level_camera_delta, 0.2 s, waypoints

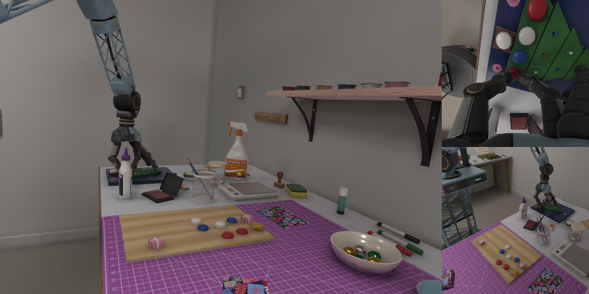R -374 287 1120, 0 100 -1, 77 1 64, 9, tips 0 -17 175, 30 117 163, 0 14 178, -30 117 163. Camera 344, 1 15 99, 100 -7 0

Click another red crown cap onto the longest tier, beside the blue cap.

R502484497500500500507t500498500i500508494m500503500r500508494
